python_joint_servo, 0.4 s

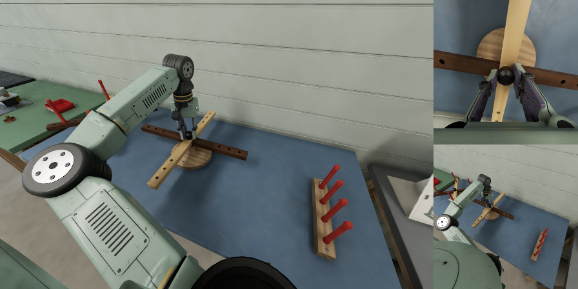R joints -84 102 76 90 78 104 161, 643 326 117, 0 -1 -100, -19 98 -1, 30. Torso joints 588. Base. Head 23 42. Camera 233 32 504, 68 29 -67, 39 -92 0
arm.servo_j([-1.473, 1.775, 1.320, 1.573, 1.353, 1.813, 2.802])
arm.gripper.move(0.030)
torso.move(0.588)
base.move(0.000, 0.000, 0.000)
head.move(0.400, 0.735)

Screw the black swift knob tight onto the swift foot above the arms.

arm.servo_j([-1.480, 1.807, 1.349, 1.576, 1.331, 1.785, 2.315])
arm.gripper.move(0.042)
